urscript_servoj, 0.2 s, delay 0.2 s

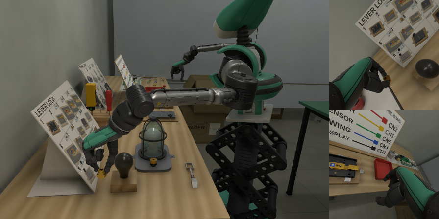R joints -21 105 24 107 81 -47 33, 537 -387 156, 1 0 -100, 100 -1 1, 34, tips 15 13 125, 15 80 126, 6 44 74, -10 40 66, -21 39 59. L joints 111 111 -96 59 106 -62 -40, 261 797 131, -1 0 -100, -96 -29 0, 4, tips 15 -34 124, 15 -61 125, 7 -44 67, -10 -40 59, -21 -39 54. Torso joints 221. Base. Camera -126 1263 488, 39 -87 -31, -90 -42 4
servoj([-0.3680, 1.8325, 0.4251, 1.8676, 1.4143, -0.8189, 0.5704]) # right
rq_move(164) # right
set_thumb([0.015, 0.013, 0.125]) # right
set_index([0.015, 0.080, 0.126]) # right
set_middle([0.006, 0.044, 0.074]) # right
set_ring([-0.010, 0.040, 0.066]) # right
set_little([-0.021, 0.039, 0.059]) # right
servoj([1.9370, 1.9413, -1.6797, 1.0368, 1.8474, -1.0892, -0.6955]) # left
rq_move(244) # left
set_thumb([0.015, -0.034, 0.124]) # left
set_index([0.015, -0.061, 0.125]) # left
set_middle([0.007, -0.044, 0.067]) # left
set_ring([-0.010, -0.040, 0.059]) # left
set_little([-0.021, -0.039, 0.054]) # left
set_torso([0.221])
set_base([0.000, 0.000, 0.0000])

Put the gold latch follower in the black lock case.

set_index([0.016, 0.081, 0.126]) # right
set_ring([-0.010, 0.040, 0.065]) # right
servoj([1.9101, 1.9896, -1.4594, 1.2463, 1.7221, -1.2604, -0.5331]) # left
rq_move(255) # left
set_thumb([0.016, -0.042, 0.122]) # left
set_index([0.016, -0.055, 0.123]) # left
set_middle([0.007, -0.044, 0.063]) # left
set_ring([-0.010, -0.042, 0.057]) # left
set_little([-0.021, -0.040, 0.051]) # left
set_base([0.000, 0.000, 0.0003])
